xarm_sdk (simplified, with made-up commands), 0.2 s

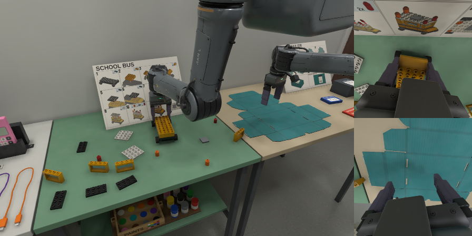R 171 -290 897, 0 0 -100, 0 -100 0, 94. L 444 154 831, 0 -1 -100, -39 -92 0, 62. Base. Camera -282 600 1332, 69 -51 -51, -60 -80 0
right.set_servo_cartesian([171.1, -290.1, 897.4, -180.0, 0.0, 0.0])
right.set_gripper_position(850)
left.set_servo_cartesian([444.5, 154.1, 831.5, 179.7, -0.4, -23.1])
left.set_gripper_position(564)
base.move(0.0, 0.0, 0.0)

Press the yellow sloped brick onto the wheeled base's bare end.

right.set_servo_cartesian([169.6, -290.3, 897.3, -180.0, 0.0, 0.0])
left.set_servo_cartesian([440.3, 156.3, 822.5, 179.9, 0.0, -23.1])
left.set_gripper_position(473)
